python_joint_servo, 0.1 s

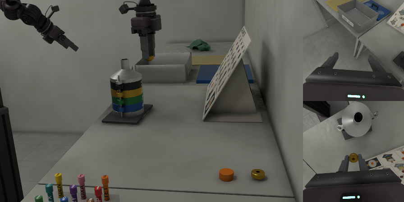R joints 59 70 -76 125 -84 -17 -144, 346 -268 231, 1 0 -100, 96 28 1, 28. L joints -16 87 -47 134 21 -37 -114, 376 256 211, 70 -12 -70, -17 -99 0, 95. Torso joints 904. Base. Camera -447 -1127 438, 65 70 -30, 72 -69 -5
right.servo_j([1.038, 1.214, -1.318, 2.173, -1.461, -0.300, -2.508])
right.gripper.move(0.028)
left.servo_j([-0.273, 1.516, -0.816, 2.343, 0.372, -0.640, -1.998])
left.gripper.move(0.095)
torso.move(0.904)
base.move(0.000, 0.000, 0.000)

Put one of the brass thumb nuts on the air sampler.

right.servo_j([1.216, 1.063, -1.484, 2.121, -1.464, -0.271, -2.571])
right.gripper.move(0.016)
left.servo_j([-0.273, 1.516, -0.815, 2.341, 0.370, -0.638, -1.995])
